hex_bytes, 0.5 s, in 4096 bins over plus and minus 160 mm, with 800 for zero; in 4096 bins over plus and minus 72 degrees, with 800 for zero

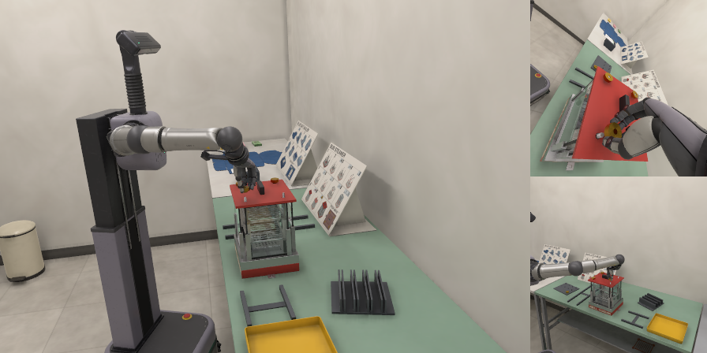R -91 427 1286, -1 100 0, 36 0 93, 19, tips 12 23 104, 18 54 105, 3 55 105, -11 48 103. Base. Camera 1503, -2 29 96, 100 6 0

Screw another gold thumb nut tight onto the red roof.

81480C8EB7ED7F97F1F068008008007F77F27F3800800800800800800800800800
